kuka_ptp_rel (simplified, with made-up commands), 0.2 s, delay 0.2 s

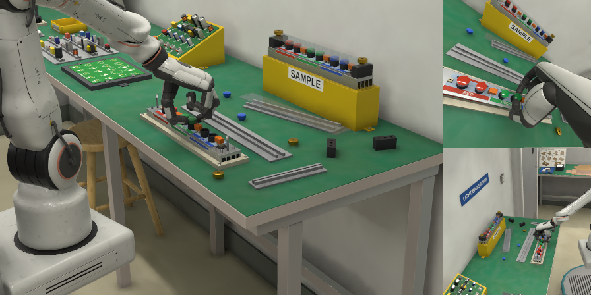R joints -19 -13 135 -60 47 68, 506 52 41, 3 -3 -100, 88 -48 4, 7, tips 25 46 154, 25 85 156, 9 64 89, -14 61 80, -31 60 72. Torso joints 334. Base. Camera -604 -1176 688, 64 66 -39, 71 -71 -3

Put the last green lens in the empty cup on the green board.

PTP_REL {A1 0.08, A2 0.03, A3 0.01, A4 0.01, A5 -0.09, A6 -0.01}
GRIP(0.0)
SET_thumb({thumb_x -1.0, thumb_y -2.2, thumb_z 0.5})
SET_index({index_x -0.5, index_y 2.7, index_z 1.4})
